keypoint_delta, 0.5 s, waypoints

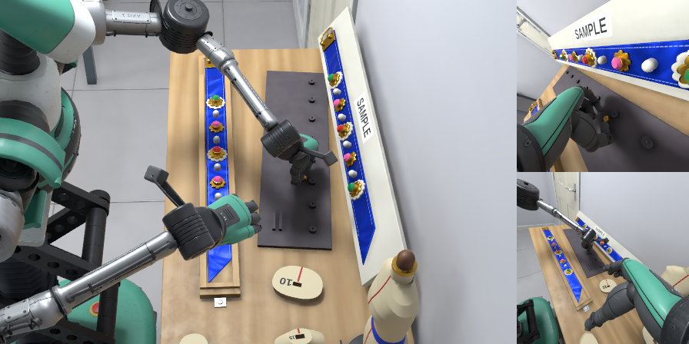R -50 1028 873, -23 91 36, 77 -6 64, 96, tips 15 -12 123, 21 106 124, 4 106 125, -13 107 122, -28 104 102. L 130 1285 1249, 0 100 0, -45 0 -89, 12, tips 17 -28 106, 18 -66 107, 6 -44 74, -10 -40 66, -21 -39 59. Base. Camera 1305, 2 71 70, 100 -2 0

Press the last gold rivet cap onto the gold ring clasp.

R500499500t500500500 L499512501504501502500501494t500500501i500500501m500500500r500500500l500501500 B500501500
